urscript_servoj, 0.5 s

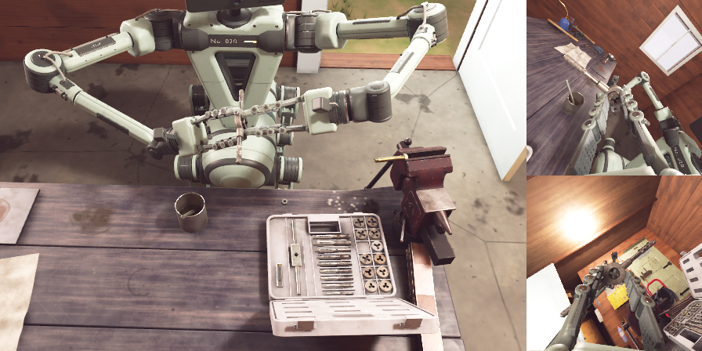R joints 103 44 -113 114 -88 -52 57, 553 34 260, 30 76 58, 69 24 -68, 41. L joints 132 50 -122 88 6 62 -26, 559 76 278, -2 -97 -26, -62 -19 76, 23. Torso joints 228. Camera 1199 111 903, -63 -1 -78, -3 100 0
servoj([1.7908, 0.7698, -1.9789, 1.9919, -1.5379, -0.9114, 0.9976]) # right
rq_move(164) # right
servoj([2.2958, 0.8723, -2.1285, 1.5325, 0.1117, 1.0820, -0.4560]) # left
rq_move(205) # left
set_torso([0.228])

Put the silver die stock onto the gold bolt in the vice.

servoj([1.7892, 0.7690, -1.9771, 1.9936, -1.5329, -0.9129, 0.9924]) # right
rq_move(186) # right
servoj([2.2949, 0.9351, -2.1182, 1.6287, 0.1222, 0.9579, -0.4783]) # left
rq_move(255) # left
